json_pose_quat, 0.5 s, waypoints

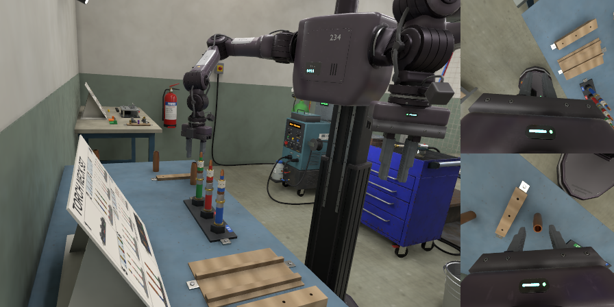R 374 -352 115, 0 0 -100, -40 92 0, 48. L 449 399 286, 0 0 -100, 63 -78 0, 20. Base. Camera 1002 612 434, -62 -74 -25, -78 62 8
{"right": {"position": [0.374, -0.352, 0.115], "rotation": [0.001, 0.202, -0.979, 0.000], "gripper": 0.048}, "left": {"position": [0.449, 0.399, 0.286], "rotation": [0.002, 0.943, 0.332, 0.000], "gripper": 0.020}, "base": [0.000, 0.000, 0.000]}

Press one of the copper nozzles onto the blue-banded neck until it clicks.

{"right": {"position": [0.377, -0.349, 0.100]}}
